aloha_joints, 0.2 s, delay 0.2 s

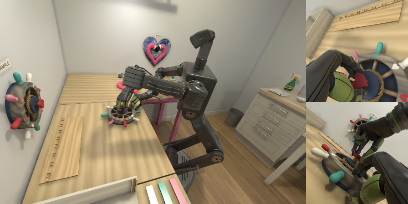R joints 59 38 -101 124 -30 -39 91, 386 59 37, 41 52 -75, 46 59 66, 33, tips 15 24 124, 23 70 125, 6 73 126, -10 41 66, -21 39 60. L joints 104 22 -113 106 82 -102 156, 448 144 80, 2 -2 -100, -28 -96 1, 28, tips 15 -22 124, 24 -67 126, 6 -64 125, -10 -43 56, -22 -42 51. Torso joints 374. Base. Camera 198 861 609, 6 -85 -52, -98 -16 15
[1.815, 0.379, -1.981, 1.856, 1.425, -1.776, 2.718, 0.29, 0.015, -0.022, 0.124, 0.024, -0.067, 0.126, 0.006, -0.064, 0.125, -0.010, -0.043, 0.056, -0.022, -0.042, 0.051, 1.038, 0.668, -1.764, 2.173, -0.528, -0.683, 1.580, 0.34, 0.015, 0.024, 0.124, 0.023, 0.070, 0.125, 0.006, 0.073, 0.126, -0.010, 0.041, 0.066, -0.021, 0.039, 0.060, 0.374, 0.000, 0.000, 0.000]

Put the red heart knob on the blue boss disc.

[1.834, 0.439, -2.008, 1.974, 1.276, -1.686, 2.528, 0.13, 0.016, -0.034, 0.122, 0.022, -0.058, 0.124, 0.006, -0.062, 0.125, -0.010, -0.043, 0.056, -0.021, -0.041, 0.051, 1.041, 0.662, -1.774, 2.162, -0.509, -0.685, 1.575, 0.19, 0.015, 0.024, 0.124, 0.023, 0.069, 0.125, 0.006, 0.064, 0.125, -0.010, 0.041, 0.066, -0.022, 0.039, 0.059, 0.374, 0.000, 0.000, 0.000]
